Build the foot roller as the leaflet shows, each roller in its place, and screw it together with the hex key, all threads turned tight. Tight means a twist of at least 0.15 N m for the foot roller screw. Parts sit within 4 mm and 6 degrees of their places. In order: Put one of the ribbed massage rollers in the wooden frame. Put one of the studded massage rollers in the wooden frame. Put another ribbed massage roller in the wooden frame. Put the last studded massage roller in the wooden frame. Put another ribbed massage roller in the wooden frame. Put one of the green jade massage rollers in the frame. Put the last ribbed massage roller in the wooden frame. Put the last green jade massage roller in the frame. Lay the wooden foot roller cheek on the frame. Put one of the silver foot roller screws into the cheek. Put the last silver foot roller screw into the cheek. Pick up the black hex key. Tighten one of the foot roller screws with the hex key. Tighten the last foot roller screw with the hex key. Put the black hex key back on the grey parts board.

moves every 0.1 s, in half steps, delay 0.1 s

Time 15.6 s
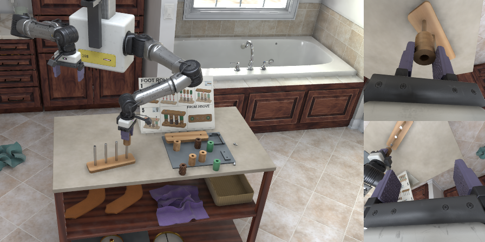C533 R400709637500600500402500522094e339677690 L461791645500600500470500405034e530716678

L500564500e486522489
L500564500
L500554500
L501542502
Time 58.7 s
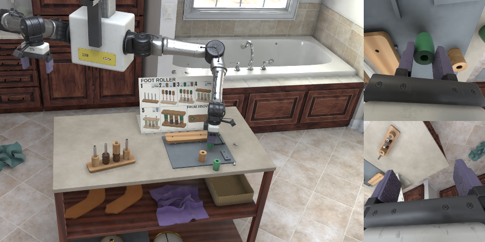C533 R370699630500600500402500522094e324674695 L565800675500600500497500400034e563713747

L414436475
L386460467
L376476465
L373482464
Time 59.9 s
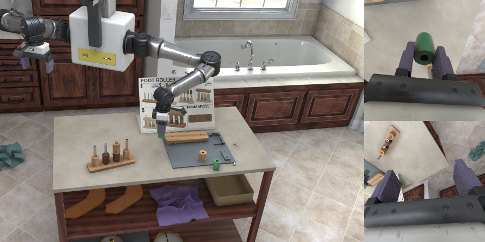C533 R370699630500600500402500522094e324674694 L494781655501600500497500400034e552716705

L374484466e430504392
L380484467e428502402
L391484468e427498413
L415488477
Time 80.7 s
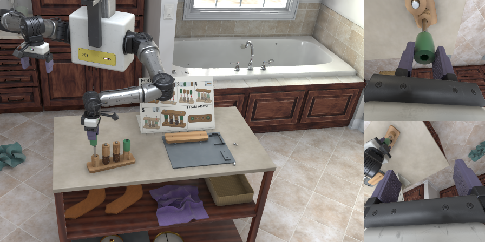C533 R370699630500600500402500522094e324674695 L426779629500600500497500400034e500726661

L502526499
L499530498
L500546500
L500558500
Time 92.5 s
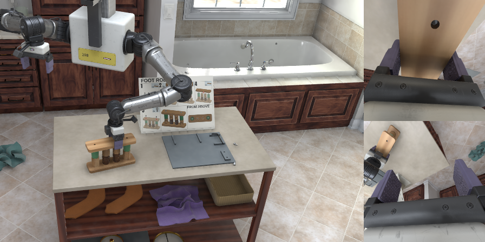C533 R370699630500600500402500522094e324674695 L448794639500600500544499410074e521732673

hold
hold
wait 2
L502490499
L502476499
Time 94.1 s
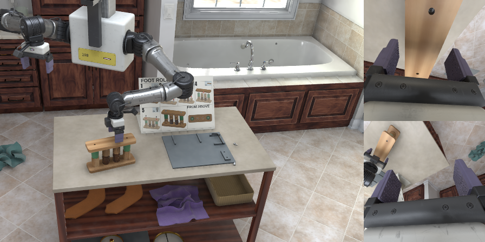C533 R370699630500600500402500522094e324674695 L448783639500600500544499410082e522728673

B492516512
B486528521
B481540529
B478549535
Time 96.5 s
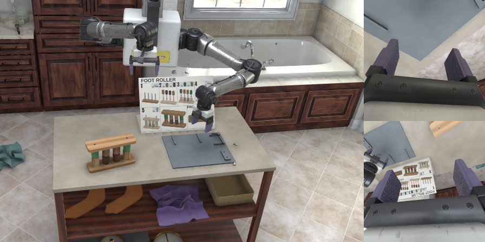C533 R478699639500600500400500491094e415674687 L550783671500600500569499428082e611728726

L540522514500468500460
L553528517500458500500
L563534520500448500460
L569538522500444500462
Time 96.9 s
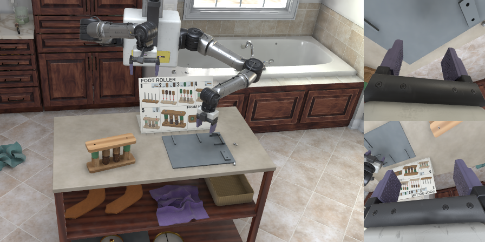C533 R478699639500600500400500491094e415674687 L559788674500600500585499448060e616729734

L569538522500442500500
L569538522500442500500
L569536522500442500500
L571538523500442500500
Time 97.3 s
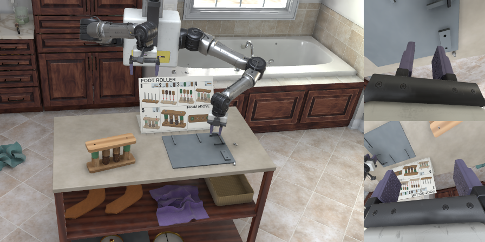C533 R478699639500600500400500491094e415674687 L574796679500600500599500487026e621731744

L570538521500442500500e518496542
L569538522500442500500e517494539
L569536522500442500500
L570538524500442500500
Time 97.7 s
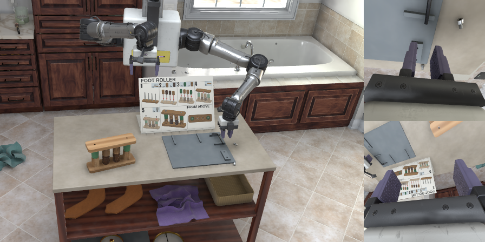C533 R478699639500600500400500492094e415675687 L588804683500600500596500529026e624730752

L566536521500446500500
L558532518500452500500
L545524514500462500500
L532518511500472500500
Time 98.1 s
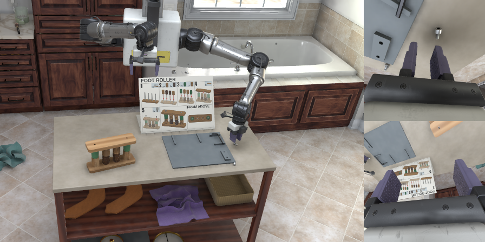C533 R478699639500600500400500491094e415674687 L601811687500600501578500562026e626731758

L519510506499484498500
L508504503
L502500499500500500500
hold
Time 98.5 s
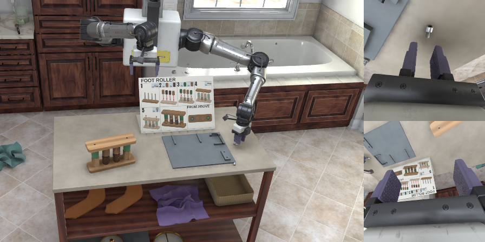C533 R478699639500600500400500491094e415674687 L605813689501600500572500570026e626731759

hold
hold
L502518504
L503536505500498500500
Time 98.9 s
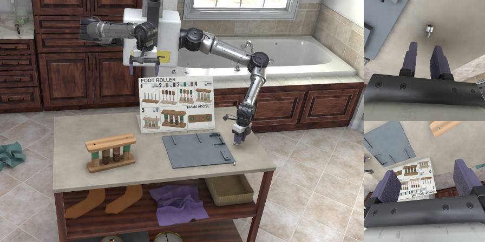C533 R478699639500600500400500491094e415674687 L605814689500600500572500570026e626731758

L503548505
L502544504500498500474
L501530502
L500512500
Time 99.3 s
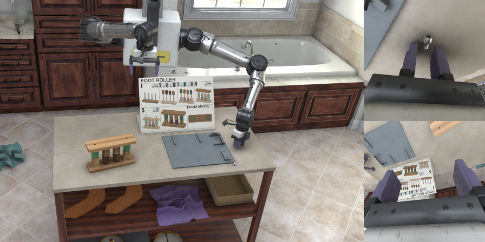C533 R478699639500600500400500491094e415674687 L605823689500600501571500571021e625735757

hold
hold
hold
hold
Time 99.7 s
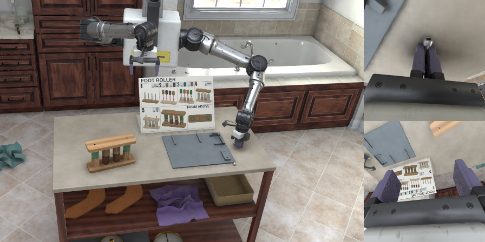C533 R478699639500600500400500491094e415674687 L605823689500600500571500571005e625735757

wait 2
R501506502498500496460 L500478500
R500512504496500495460 L500454500
R501518506494498492460 L496424497
R502522508492498488500 L488406495501500502500e511460514
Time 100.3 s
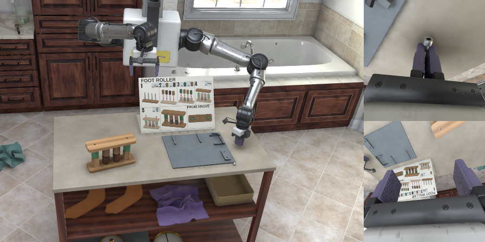C533 R478701640503600497400503491086e412676686 L605814689500600500571500571005e626732759

R502528508490498485460 L461406483505498506500
R501534511489498486460 L436420473510498511500
R501538511488498484460 L411440463511498514500
R502542513486498480500 L402454459512496516500
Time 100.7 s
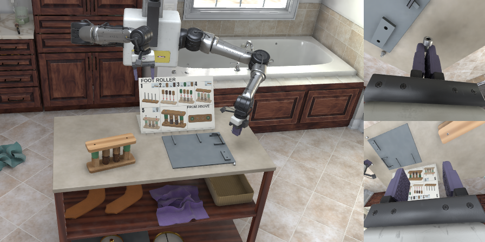C533 R479708642514598489401513489050e403680686 L593797684494600505570501572005e625728755

R502544513485498478500 L398462456515494517500
R503542514483496479500 L398462456515494517500
R503542514484496481500e452528506 L397460457514496515500e463506424
R503542514486498480500e454528507 L399460458512496516500e460502426
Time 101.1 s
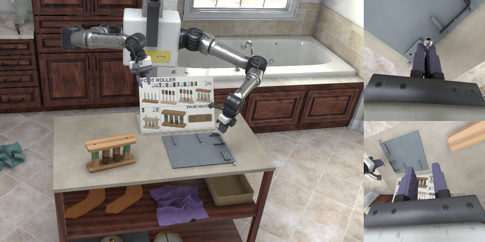C533 R479717645528593478404525484028e392687687 L572789676482597515567501574005e619730740

R503542514485498478500e454532507 L398460456512496516500
R501542515485498478500 L399462458512496516500
R501542515486496480500 L398460456512496516500
R503542514486496480500 L399460458515496517500
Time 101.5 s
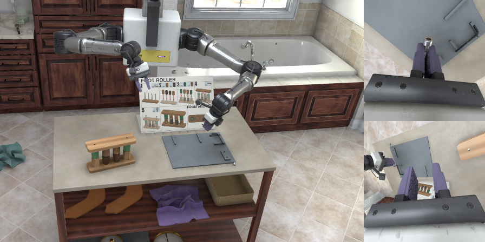C533 R480726648542585469409537480028e383694688 L551781667470593523565502576005e609732725

R505542511486498480500 L398460456515496517500
R506544508487498482500 L398460456512496516500
R512546505488498484500 L399460458512494516500e432498438
R514544502489498486500 L399460458512494516500e429494441
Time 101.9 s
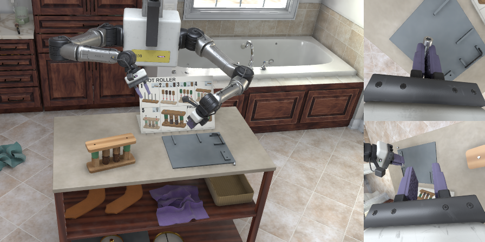C533 R481735650553576462415546474028e378703689 L530772658459586531562501579005e595732711

R518540496493498490500 L401460457512496516500
R519534493495498494500 L398458456512496516500
R517530489e510516493 L399460458512496516500
R515524490498500496500e514512493 L405462460511496514500
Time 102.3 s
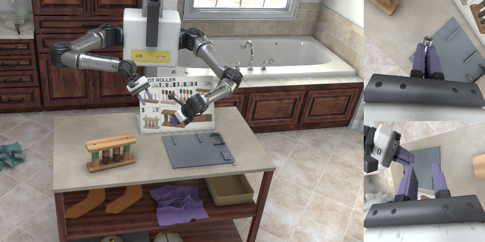C533 R485742649557571460418549471028e379708688 L509764649448577538559501580005e577731700

R514518491499500498500e513510494 L422470467511496513500
R510514493e509506496 L444478476507496510500
R507506496 L470484488
R505506497 L488496495
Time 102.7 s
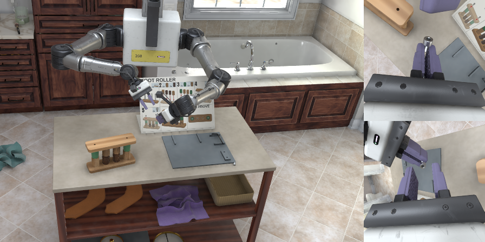C533 R487745647558571459418550471028e381710687 L496759643442571540558500582005e565730694

L499500498
hold
L500500500
hold
R502502499
R511512495
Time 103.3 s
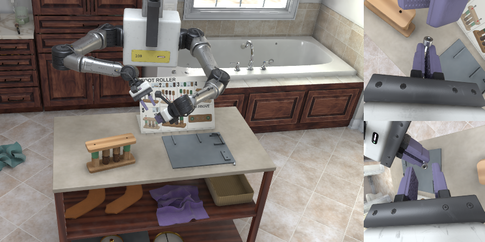C533 R487746647558571459418550471028e382710687 L496759643442571540558500582005e565730694

R521522488
R527530482498502501500
R525530483498502501472
R517520489
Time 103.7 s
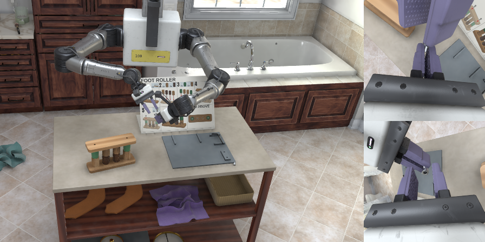C533 R492750644557571459418549471028e387713684 L496759643442571540558500582005e565730694

R506510495
R501502497
hold
hold
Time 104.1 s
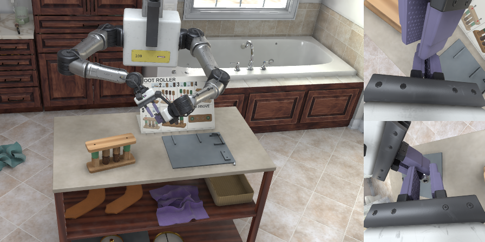C533 R493752643557571458418549471013e388714684 L496759643442571540558500582005e565730694

hold
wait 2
L500500500501500502521
hold
hold
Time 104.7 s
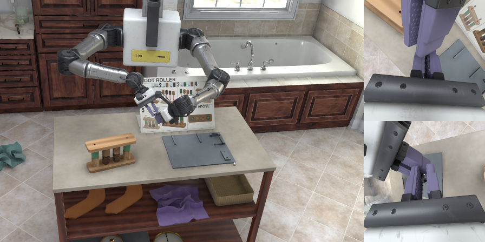C533 R493752643557571458418549471012e388714684 L496759643442571541558500582005e565730694

hold
hold
hold
hold
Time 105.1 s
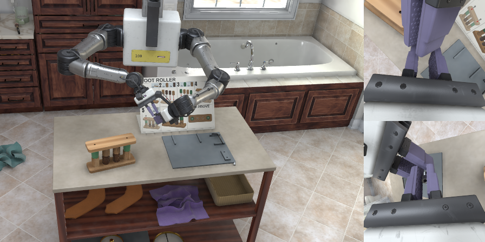C533 R493752643557571458418549471012e388714684 L496759643442571541558500582026e565731694

hold
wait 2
R486484509
R467474514502500504500
R431488505508500512500
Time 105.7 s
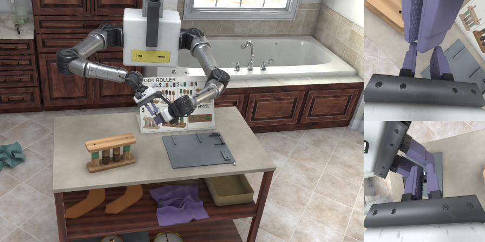C533 R490750645557571458418549471012e385712685 L496759643442570541558500582026e565731694

R404516486518500523500e451476522 Le500500500
R386540471524500531500e455482522
R379554461526500536500e467488518
R377560458526500536500e477500511 Le499498498
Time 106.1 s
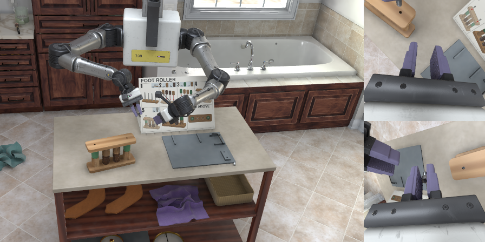C533 R468756640541586470409535477012e376709689 L496759643442571540558501582026e565731694

R377560458526500536500e487504506
R377558458525500537500
R377564458526500539500
R383560461525500537500
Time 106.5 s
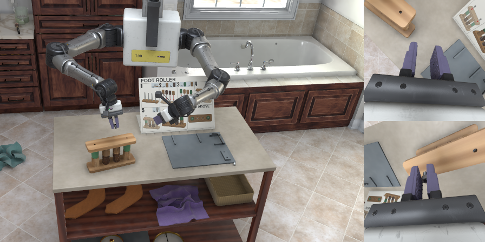C533 R442769631517598488403515482012e374711690 L496759643442570541558500582026e565730694

R397558466522500532500
R430556476515500522500e519514489
R463554487507500514500
R488534495
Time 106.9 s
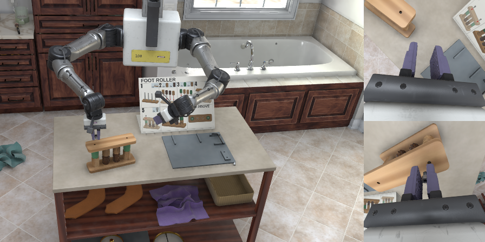C533 R427780626501600500402501483012e377714689 L496759643442570541558500582026e565730694

R496516497
hold
R500502500
hold
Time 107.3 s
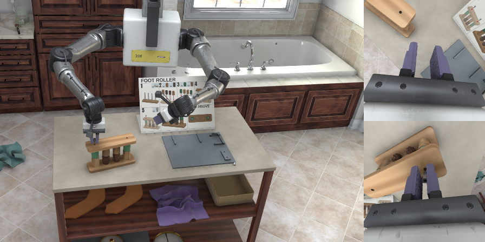C533 R426782626500600500402500483012e378715688 L496759643442570541558501582026e565730694

hold
hold
R500504500
R499508503
R499512503
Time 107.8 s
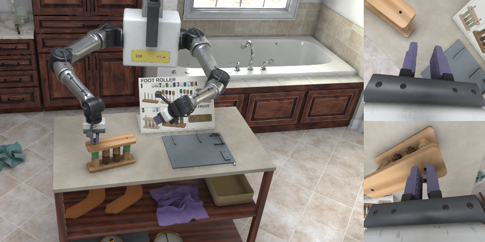C533 R426783626500600500402500483012e378716688 L496759643442570541558500582026e565730694

R498512501
R500512500
R500510500
R500512500
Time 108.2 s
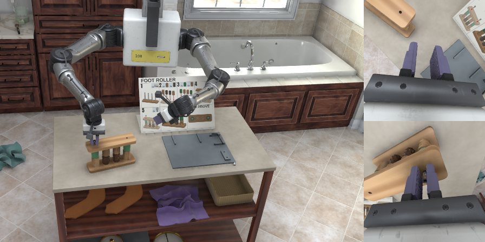C533 R426786626500600500402500483012e378717688 L496759643442570541558500582026e565730694

R500512500
R500512500
R500508500
R500500500
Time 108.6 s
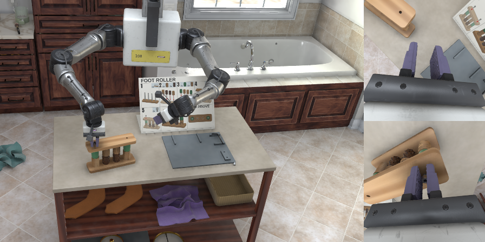C533 R426788626500600500402500483012e378718688 L496759643442570541558500582026e565730694

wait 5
R500500500500500500510
R500500500500500500509
hold
hold
hold
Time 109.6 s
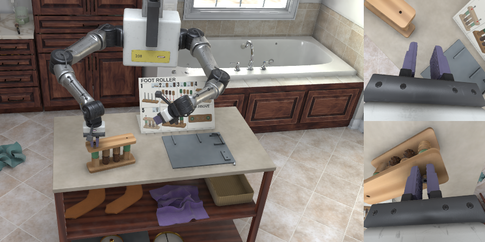C533 R426788626500600500402500483020e378718688 L496759643442570541558500582026e565730694

hold
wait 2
R500482500 L521512501496502497500
R500464500 L546524504494502492500
R500452500 L577540507489504487500
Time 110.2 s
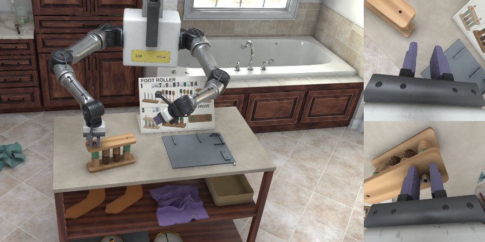C533 R426785626500600499402500483021e377716689 L499760643443572540558501581026e568731695

R502456499 L597552508485506483500
R500470500 L614562509483506479500
R500488500 L622566508482506477500e569504537
L624566508481508478500e568502540
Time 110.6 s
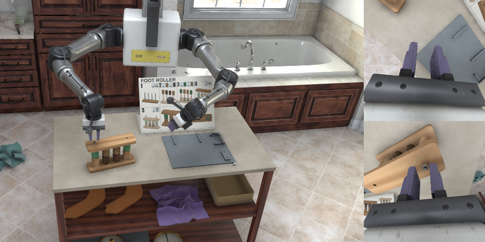C533 R426778626500600499402500483021e376713689 L519771645454582533561502579026e582733702

L627566509481508478500e564504540
R500500500 L625566510482508477500e559508544
L624566508482506477500e554506543
L624566508481506478500e552504543
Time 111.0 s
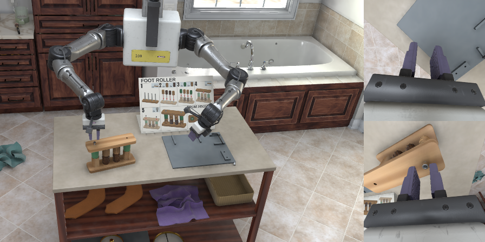C533 R426778626500600500402500483021e377713689 L545785647470592524566502575026e594734711

L626564508481508478500
L624564508481508478500
L622564508481506478500
L618562509483506479500
